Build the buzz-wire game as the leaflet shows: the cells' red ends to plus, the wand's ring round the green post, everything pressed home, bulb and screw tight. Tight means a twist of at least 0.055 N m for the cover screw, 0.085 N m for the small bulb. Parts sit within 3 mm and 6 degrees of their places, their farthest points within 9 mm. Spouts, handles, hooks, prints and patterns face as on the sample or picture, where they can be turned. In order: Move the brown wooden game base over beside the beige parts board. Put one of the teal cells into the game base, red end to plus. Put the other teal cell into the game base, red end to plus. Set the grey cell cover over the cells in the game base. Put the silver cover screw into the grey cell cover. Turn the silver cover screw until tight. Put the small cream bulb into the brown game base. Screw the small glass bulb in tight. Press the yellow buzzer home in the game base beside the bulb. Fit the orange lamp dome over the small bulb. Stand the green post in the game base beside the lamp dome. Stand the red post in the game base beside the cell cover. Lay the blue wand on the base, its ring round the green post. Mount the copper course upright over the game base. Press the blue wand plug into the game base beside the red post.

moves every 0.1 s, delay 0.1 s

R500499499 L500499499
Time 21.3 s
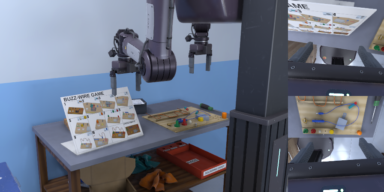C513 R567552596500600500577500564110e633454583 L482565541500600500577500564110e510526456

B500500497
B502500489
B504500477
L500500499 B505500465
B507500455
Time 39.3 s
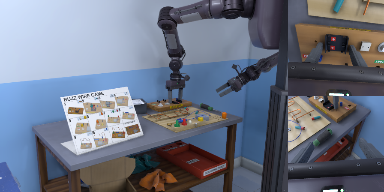C513 R607593662416554507509500600110e720511625 L546607663500600500418500443064e529490607

R501499500
L500498499
L500491499
L503484496500501500460
L512481483500509500500
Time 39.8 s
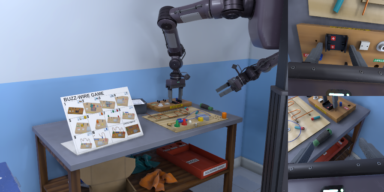C513 R607593662416554507509500600110e719511625 L546604663500600500418500443064e529489606

L522482469500517501500
L527496461500521501500
L527510461500522500500
L520517471500517499500
L512515483500511499500
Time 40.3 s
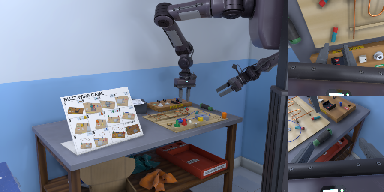C513 R607593662416554507509500600110e720511625 L557603646500600500404500473025e524486598

L506509492499506500500
hold
L501499499
hold
hold
L500504499501500500500
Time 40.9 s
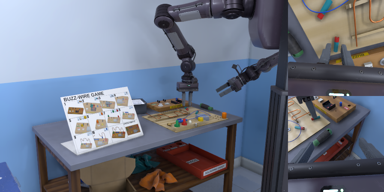C513 R607593662416555507509500600110e719511625 L560606643500600500402500480024e525488599

L499508499501501500500
L499510499
L501509499500501500500e505502510
L501506500e504501508
L500503500
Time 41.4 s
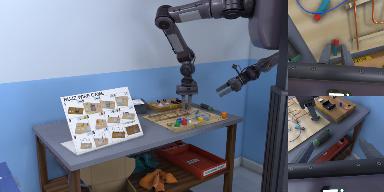C513 R607593662416555507509500600110e719511625 L559611643500600500402500482024e526489600

hold
hold
L501499499500500500476
hold
hold
hold
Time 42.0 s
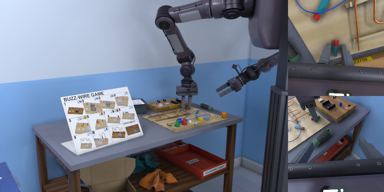C513 R607593662416555507509500600110e719511625 L559612643500600500402500482018e526489601

hold
hold
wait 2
L501493499
L500488499500498500500
L500487501500488500500
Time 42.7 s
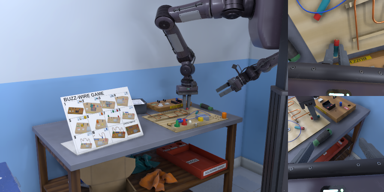C513 R607593662416555507509500600110e719511625 L559610643500600500402500481010e526489600

L498488503500478500500
L497487505500470500500
L496486506500464500500
L495486507500462500500
L494487508500462500500
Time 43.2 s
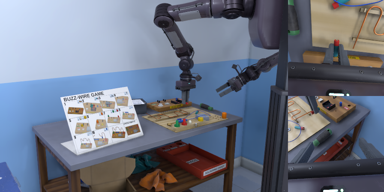C513 R607593662416555507509500600110e719511625 L557603646500600500424501435010e524487598

L494489509499461500500
L494491510499461500500
L493493512500462501500
L492495512500462501500e503500507
L492498512500462500500e503500507
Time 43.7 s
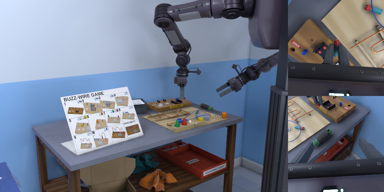C513 R607593662416555507509500600110e719511625 L553599652500600500487500401010e524487597

L492501512500462500500e504503508
L493505510500465500500
L495506508501469500500
L496505505501476500500
L498503503500484500500
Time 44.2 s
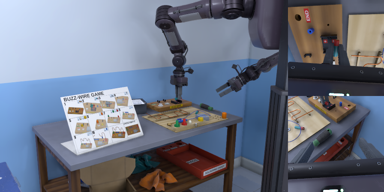C513 R607593662416555507509500600110e720511625 L549601658500600500550500413010e526488600

L500501501500492500500
hold
hold
hold
L501501499
L501503500501501500500
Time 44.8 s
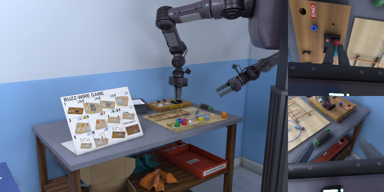C513 R607593662416555507509500600110e720511625 L549602658501600500559500419010e526489601

L501505500
L501507499
L501509498
L500510499
L500513499
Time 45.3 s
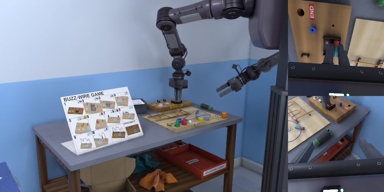C513 R607593662416554507509500600110e720511625 L549605659501600501558501419010e527491602

L500516499
L500515499
hold
hold
L500507498
L500502498
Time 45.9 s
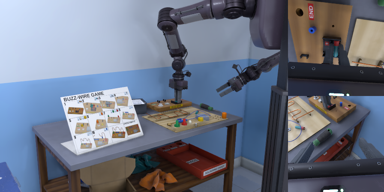C513 R607593662416554507509500600110e719511625 L549606659500600501558501419010e528492603

L501500498
L501499499500500500510
L501499499500500500503
hold
hold
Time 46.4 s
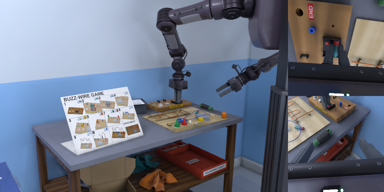C513 R607593662416555507509500600110e720511625 L549606659501600500558500419010e527491602

hold
hold
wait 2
L501492499
L502485497501499500508
L506478486501494500500
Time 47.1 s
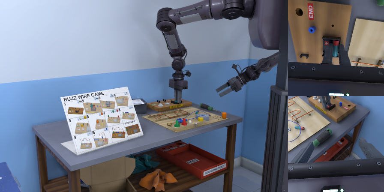C513 R607593662416555507509500600110e720511625 L549605659501600500558500419013e527491602

L512474470500489500500
R501499498 L518476456499485500500
L522483445499482500500
L525496442499481500500
L525508443499481500500
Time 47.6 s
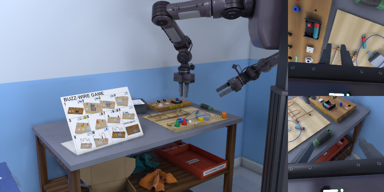C513 R607593662416554507509500600110e720511625 L556593641500600501575500434021e520484588

L521519450499482500500
L517525458499484500500
L512523471500488500500
L508517483500493500500
L504509492500497500500
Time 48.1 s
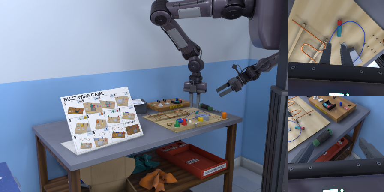C513 R607593662416555507509500600110e720511625 L566603616500600500592500460021e519484583

hold
hold
hold
L500506500500499500500
L500512501500498500500e503505511
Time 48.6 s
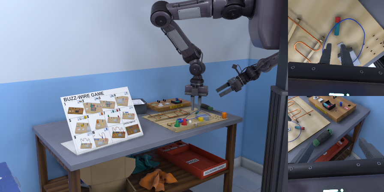C513 R607593662416555507509500600110e720511625 L567606615500600500593500463021e520485584

L502512502
L503508505
L504505506
L504502510
L506501512
